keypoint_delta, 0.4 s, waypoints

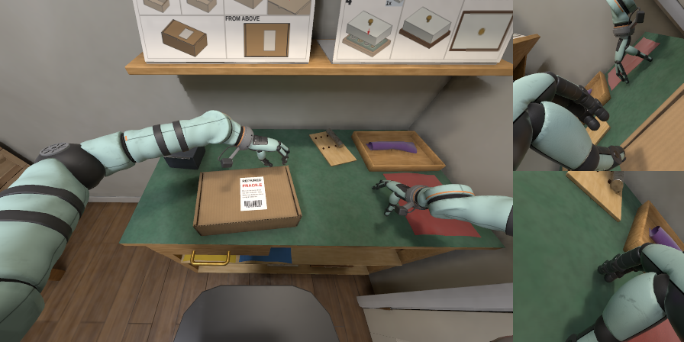R 428 523 285, 0 100 3, 2 -3 100, 81, tips 15 -10 103, 18 88 105, 5 89 106. L 61 394 342, 39 92 1, -92 39 -3, 29, tips 12 -19 104, 18 -60 105, 3 -60 105. Base. Head 0 43. Camera 537, 0 79 62, 100 0 0

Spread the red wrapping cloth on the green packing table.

R535492501499500505500500496t500500500i500501500m499501499 L500500500496502499504498500t500499500i500501500m500500500 B500500500 E499500
